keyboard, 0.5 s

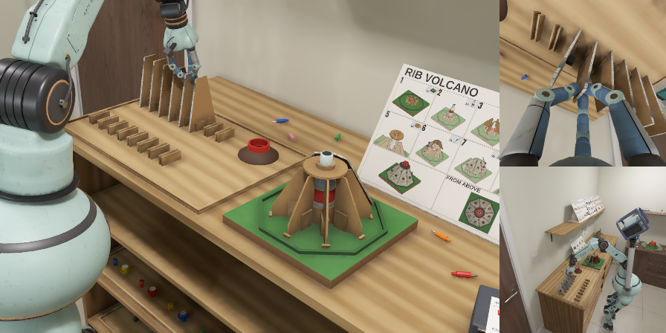R -151 615 1613, 17 98 14, -71 2 71, 6, tips 0 -13 147, 7 5 148, -9 6 146. Base. Camera 1567, 1 49 87, 100 -3 0

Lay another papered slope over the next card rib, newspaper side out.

> a17 r48 s18 z44 thumb 0 38 -28 index -36 -21 -46 middle 43 -24 -44
